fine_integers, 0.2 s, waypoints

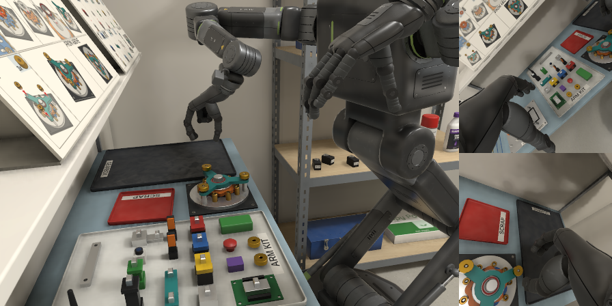R 389 -179 885, 0 0 -100, 71 -70 0, 49, tips 15 15 124, 24 79 126, 6 79 126, -10 40 66, -21 39 59. L 302 262 1052, -1 0 -100, -91 41 1, 96, tips 15 12 123, 21 -106 124, 4 -106 125, -13 -107 122, -28 -104 102. Base. Camera 648 648 1185, -34 -86 -38, -92 38 -4
38923,-17918,88547,-28980,-12084,-30,4940,1491,1478,12444,2367,7913,12560,629,7922,12579,-956,4003,6590,-2100,3907,5930,30230,26223,105240,17061,-26306,-70,9600,1502,1198,12309,2110,-10566,12424,400,-10619,12530,-1255,-10691,12154,-2815,-10436,10222,0,0,0

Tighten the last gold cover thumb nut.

38247,-19429,89403,-28990,-12077,49,4944,1500,1453,12444,2360,7880,12556,626,7928,12575,-959,3993,6586,-2076,3904,5929,30215,26232,105275,17061,-26301,-87,9600,1501,1198,12309,2111,-10566,12424,400,-10619,12530,-1256,-10690,12154,-2816,-10436,10223,-22,13,-1
